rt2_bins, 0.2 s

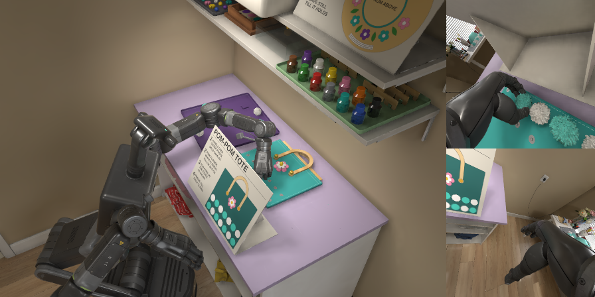R 321 -346 1043, 0 0 -100, 100 0 0, 96, tips 15 -12 123, 21 106 124, 4 106 125, -13 107 122, -28 104 102. L 563 149 850, 0 0 -100, 5 100 0, 28, tips 16 -26 124, 24 -68 125, 6 -70 125, -10 -43 56, -22 -42 51. Base. Camera 514 -955 2060, -6 73 -68, 100 6 -3

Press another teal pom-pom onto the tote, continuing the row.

0 128 128 128 128 128 128 0 128 128 128 128 128 128 128 128 128 128 128 128 128 128 128 127 128 128 128 128 128 220 128 128 128 128 128 128 128 128 128 128 128 128 128 128 128 128 128 128
